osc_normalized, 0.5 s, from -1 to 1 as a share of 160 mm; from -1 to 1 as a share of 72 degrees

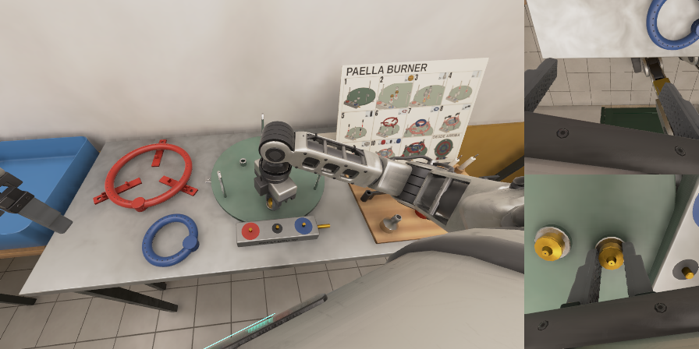R 352 -156 882, -1 0 -100, -99 -12 1, 24. L 366 255 1066, 0 0 -100, -50 -87 0, 110. Base. Head -22 52. Camera 110 -28 1339, 58 -23 -78, -37 -93 0

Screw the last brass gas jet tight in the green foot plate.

[0.003, 0.000, 0.000, 0.001, -0.002, -0.019, 0.29, 0.000, 0.000, 0.000, 0.000, 0.000, 0.000, -1.00, 0.000, 0.000, 0.000, 0.000, 0.000]
